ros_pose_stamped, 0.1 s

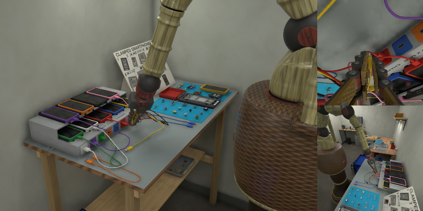R 659 -9 60, 50 -32 -80, 70 69 16, 6. Base. Camera -38 994 662, 45 -80 -40, -87 -50 1
pose: {position: {x: 0.6588, y: -0.0092, z: 0.0602}, orientation: {x: 0.391, y: 0.865, z: -0.046, w: 0.311}}
gripper: {position: 0.0064}
base: {forward: 0.0000, left: 0.0000, turn_left: 0.000}

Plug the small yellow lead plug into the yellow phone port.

pose: {position: {x: 0.6559, y: -0.0077, z: 0.0642}, orientation: {x: 0.391, y: 0.865, z: -0.045, w: 0.312}}
gripper: {position: 0.0004}
base: {forward: 0.0001, left: 0.0000, turn_left: 0.000}
